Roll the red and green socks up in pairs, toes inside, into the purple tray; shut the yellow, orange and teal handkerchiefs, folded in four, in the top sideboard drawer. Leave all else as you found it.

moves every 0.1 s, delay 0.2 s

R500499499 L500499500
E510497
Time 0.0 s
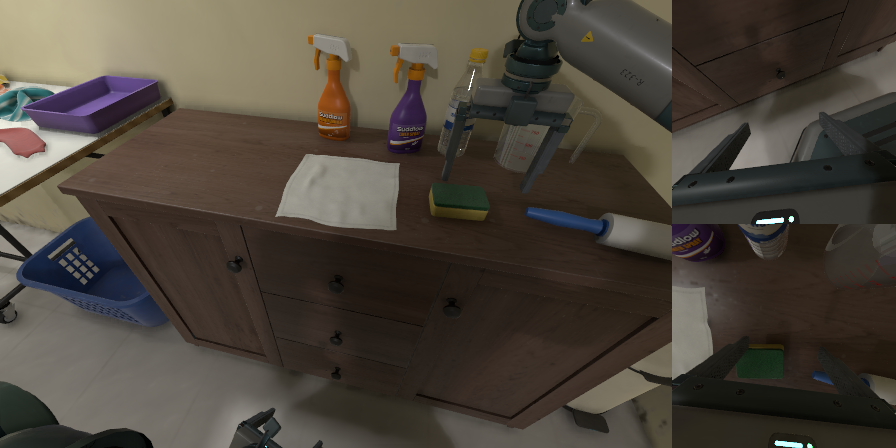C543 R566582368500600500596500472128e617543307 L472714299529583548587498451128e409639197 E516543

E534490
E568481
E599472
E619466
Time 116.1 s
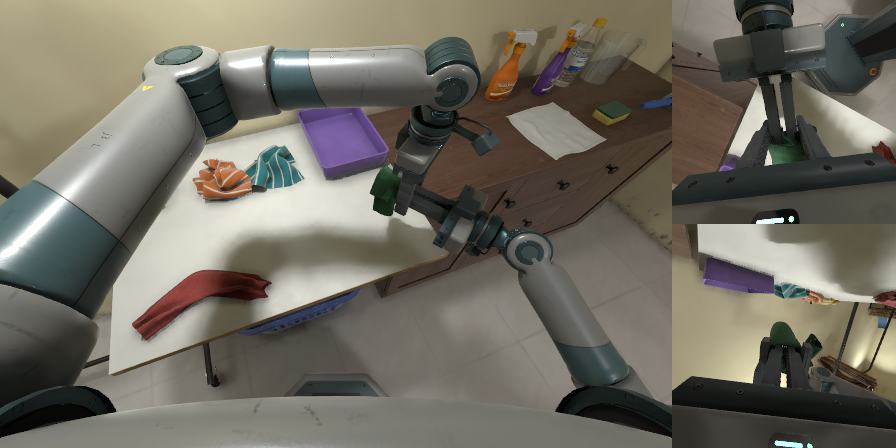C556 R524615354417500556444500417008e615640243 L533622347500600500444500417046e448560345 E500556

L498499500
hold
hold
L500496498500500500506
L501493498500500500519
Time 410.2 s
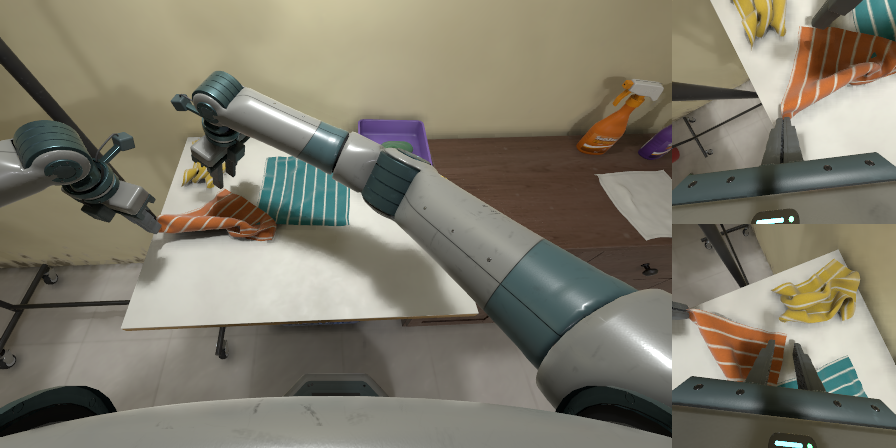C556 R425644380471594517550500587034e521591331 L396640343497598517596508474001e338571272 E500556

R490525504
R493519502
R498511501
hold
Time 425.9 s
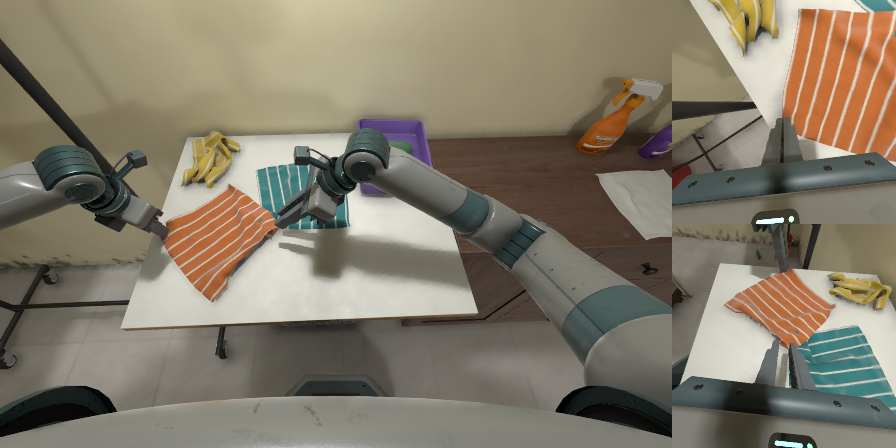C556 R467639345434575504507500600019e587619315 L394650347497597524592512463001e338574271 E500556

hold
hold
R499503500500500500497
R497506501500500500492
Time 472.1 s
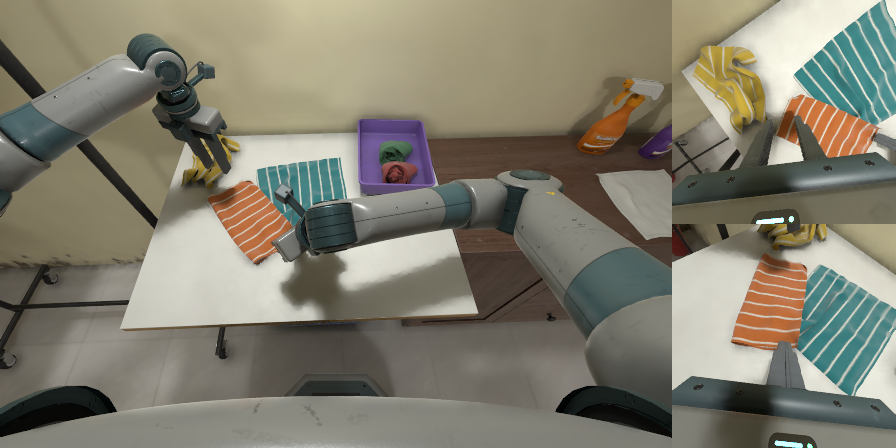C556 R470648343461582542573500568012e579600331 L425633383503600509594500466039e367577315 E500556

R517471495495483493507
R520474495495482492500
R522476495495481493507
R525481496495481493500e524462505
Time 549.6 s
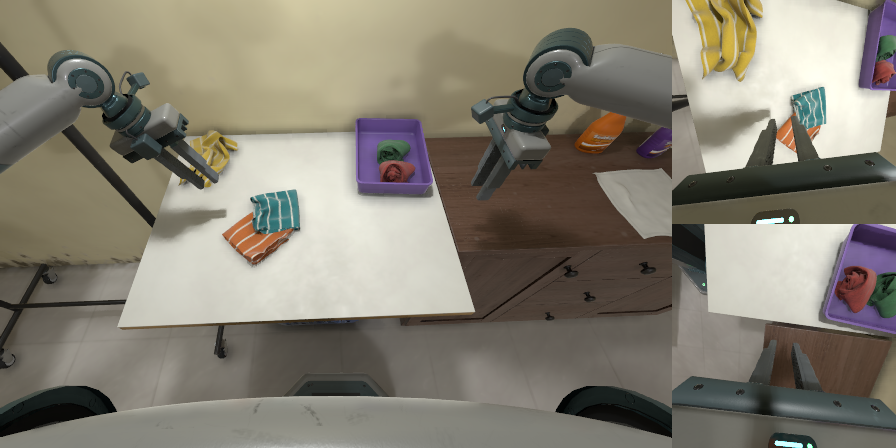C556 R574623355500600499497501600028e642554304 L426626365537593506592462514028e350577294 E500556

L487499505 B495489500
L487498505 B495489500
L486499507 B495488500
L484499507 B494487500
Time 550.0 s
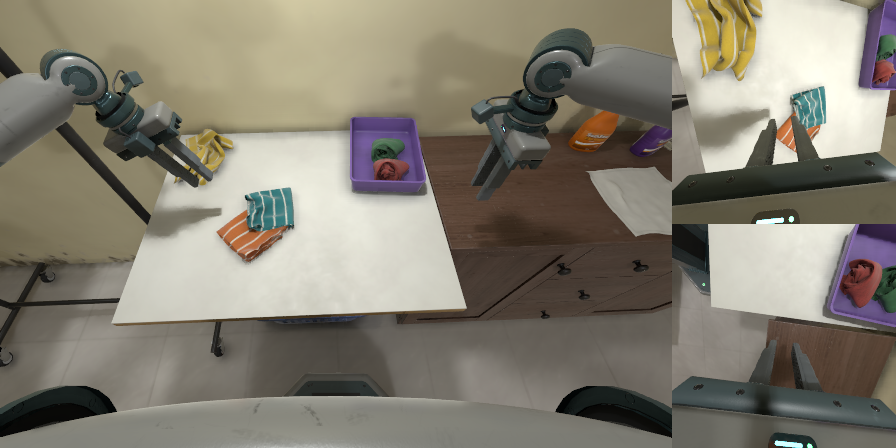C556 R574623355500600499497501600028e642554304 L421626367537593506592462514028e349576293 E500556

L484499507 B493486500
L483499507 B493485500
L482499507 B494485501
L482499508 B493485501
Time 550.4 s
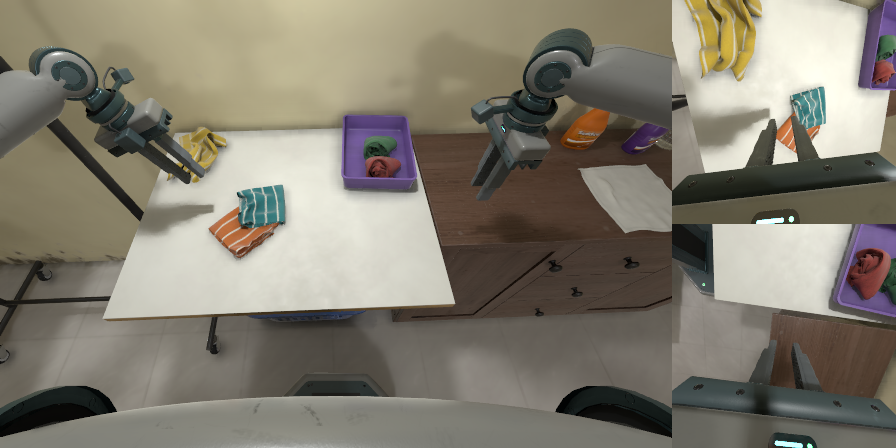C556 R574623355500600499497501600028e643554304 L416626370537593506592462514028e349575292 E500556

L481499508 B493485500
L482499507 B493486500
L482498507 B494486500
L482499507 B494486500
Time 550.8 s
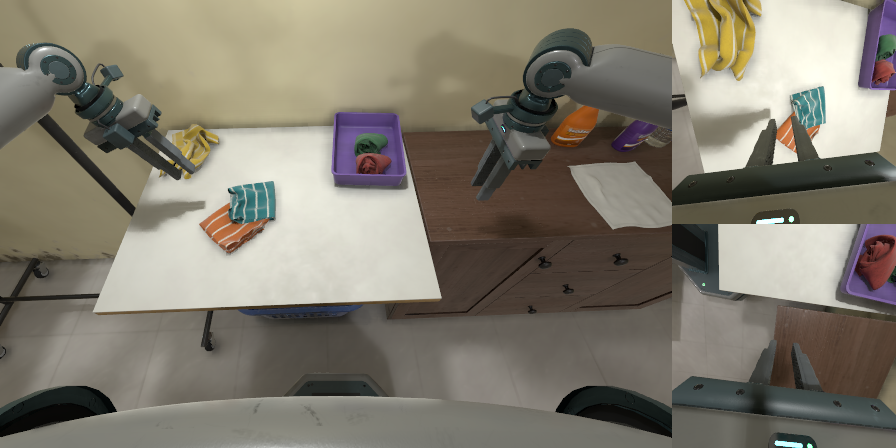C556 R574623355500600499497501600028e642554304 L409626373537593506592462514028e348575292 E500556

L483499507 B494486500
L484499507 B494487500
L485499506 B494488500
L486499505 B495489500
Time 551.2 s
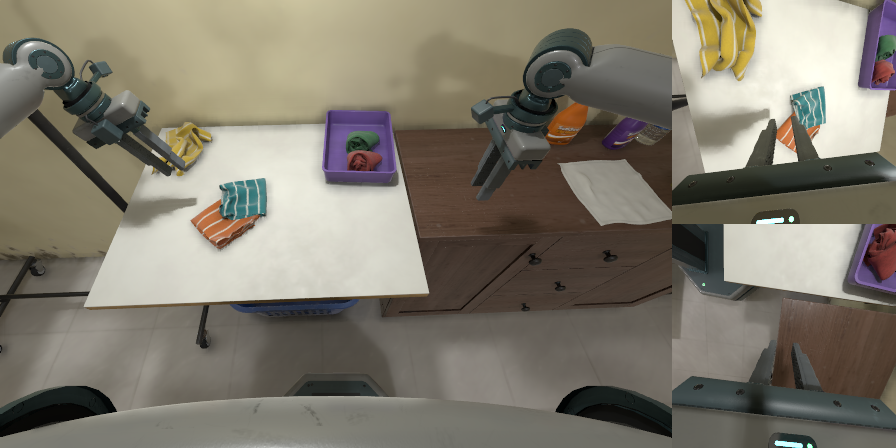C556 R574623355500600499497501600028e642554304 L403626376537593506592462514028e348574292 E500556

L487499505 B495490500
L489499505 B496491500
L491499504 B497493500
L492499502 B497494500
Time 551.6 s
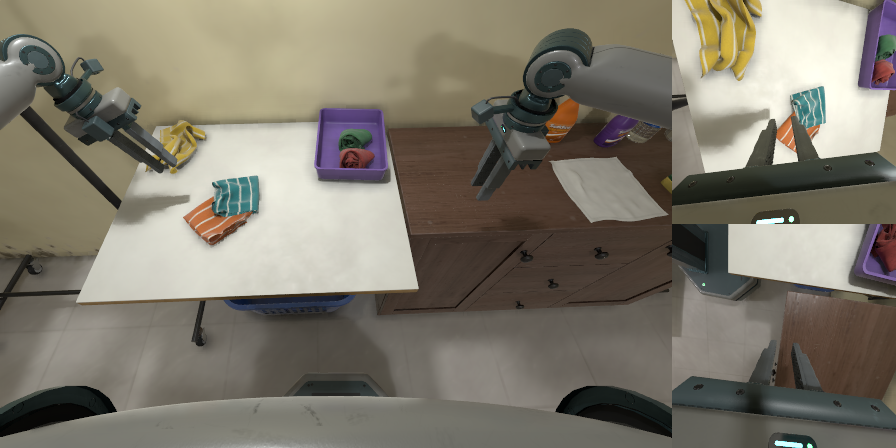C556 R574623355500600499497501600028e642554304 L398626378537593506592462514028e348574293 E500556

L493500502 B497495500
L495499500 B498497500
L497499500 B499498500
hold
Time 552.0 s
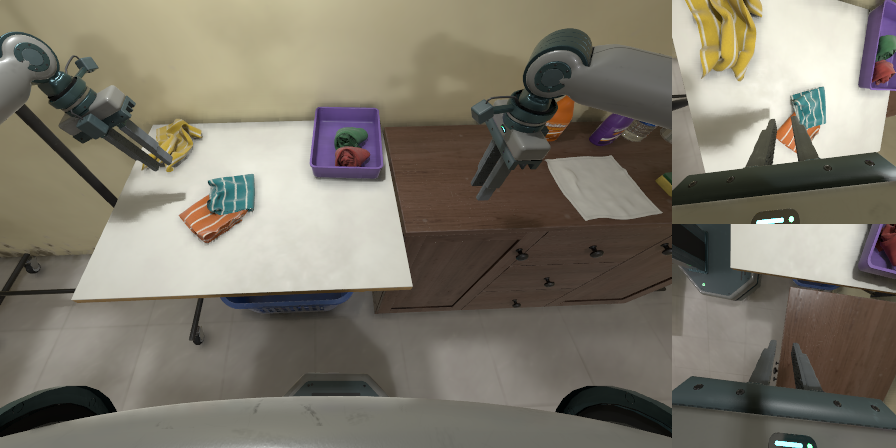C556 R574623355500600499497501600028e642554304 L396626379537593506592462514028e348574293 E500556

hold
hold
hold
L500499499501503501500
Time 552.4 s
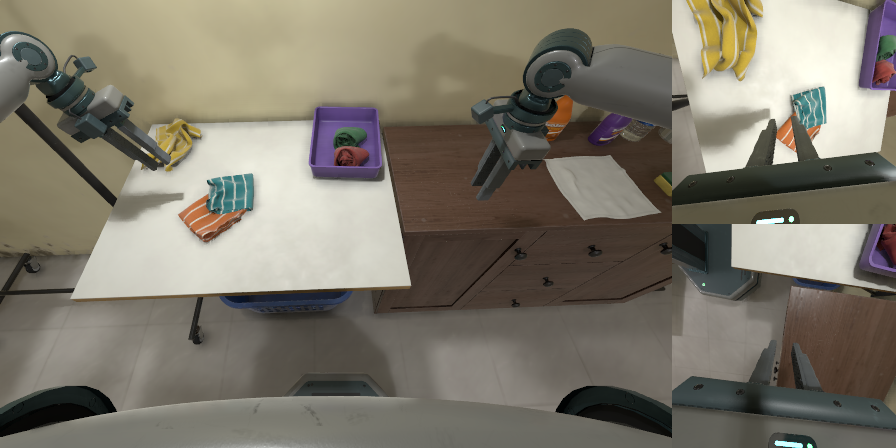C556 R574623355500600499497501600028e642554304 L395626379537593506592462514028e348574293 E500556

L499500500501508503500
L497501501502513505500
L496501503502517506500
L495502503502519507500
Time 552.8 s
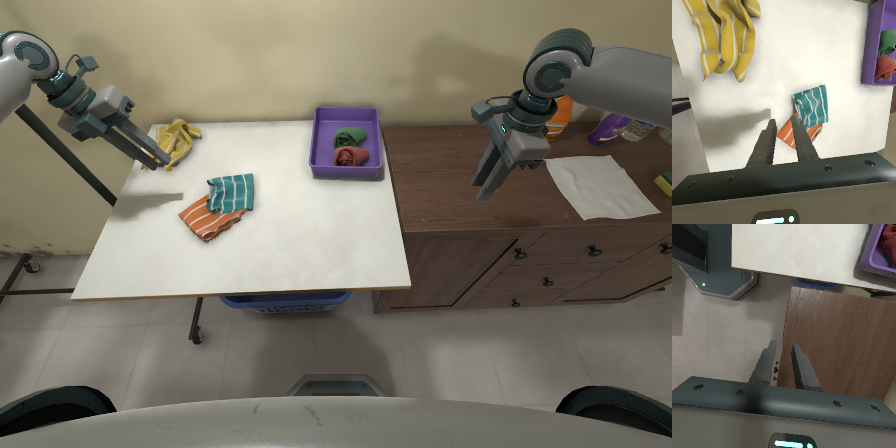C556 R574623355500600499497501600028e642554304 L394626380535594504593465506028e349574295 E500556

L494502503503520508500
L494503503503521508500
L493502504503521508500
L492503505503521508500
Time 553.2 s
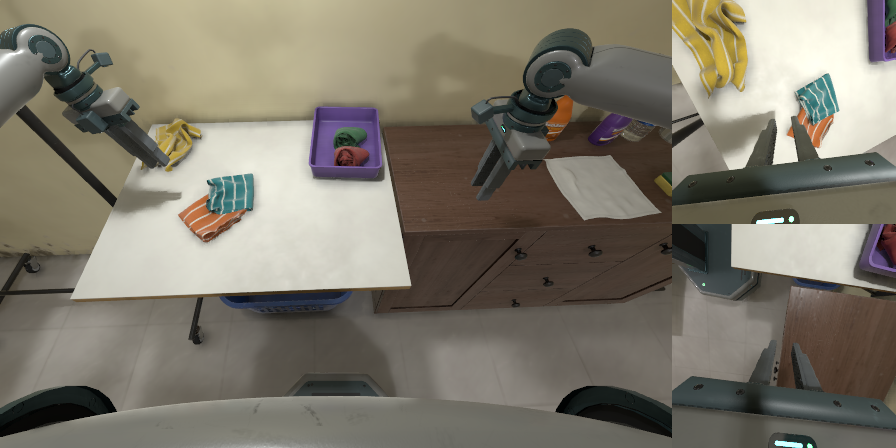C556 R574623355500600499497501600028e642554304 L392627381527596500595473482028e352573299 E500556

L492504505503520508500
L491504505503520508500
L491503506503520508500
L490504506503521508500
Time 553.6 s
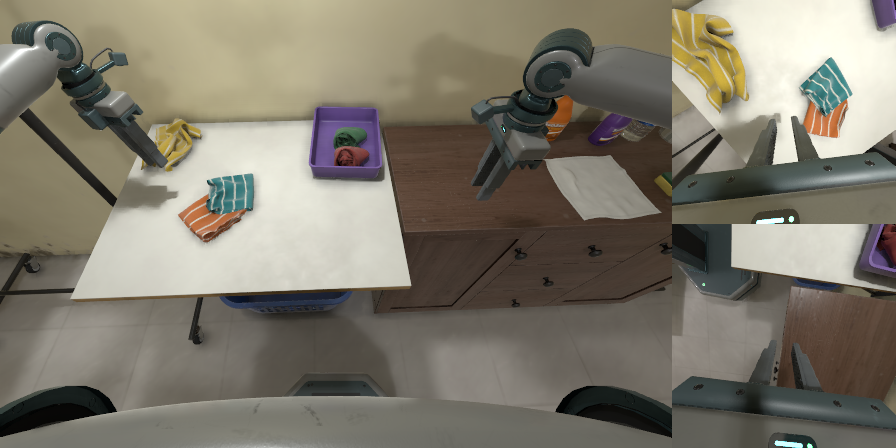C556 R574623355500600499497501600028e642554304 L389629383518598498589483458028e354573303 E500556

L490504506503521508500
L490503507503520508500
L490503507503520508500
L490504508503520508500
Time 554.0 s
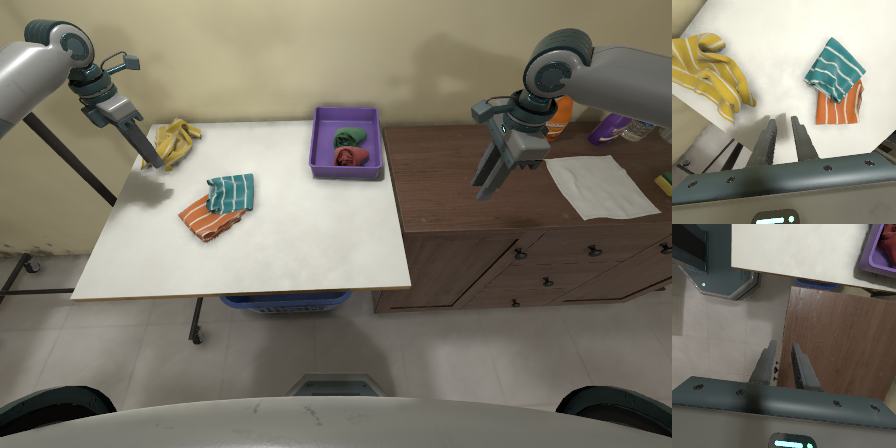C556 R574623355500600499497501600028e642554304 L386631386508600498577492437028e356572306 E500556

L490504508503521508500
L489505508502521507500
L489504508501521506500
L489504509500521505500e506494508
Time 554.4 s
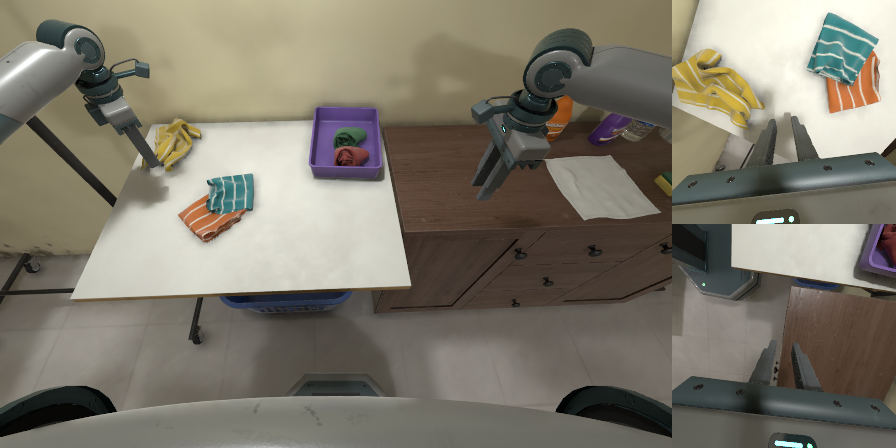C556 R574623355500600499497501600028e642554304 L382633389498600500559501419028e358572308 E500556

L489503509500521505504e507495510
L488503510499522505500
L488503511499522505500
L488504511499522504497
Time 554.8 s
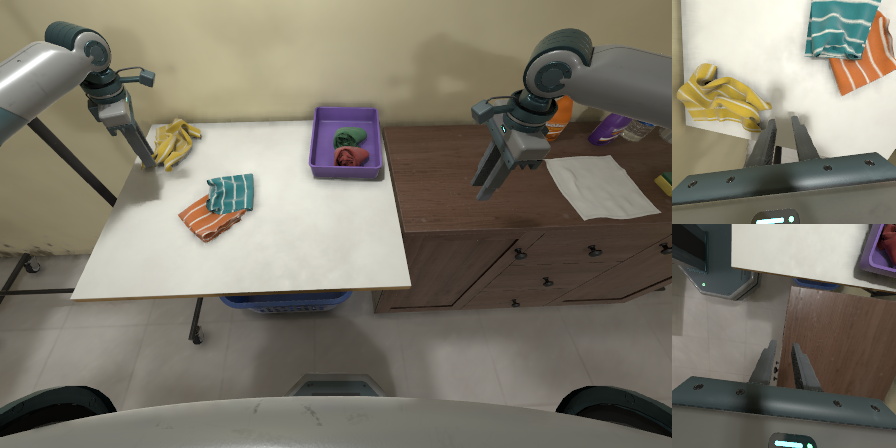C556 R574623355500600499497501600028e642554304 L378634392493600500536503407032e359570310 E500556

L487505511499521504500
L485506511499521504500
L484507511499521505500
L484508511499522504500
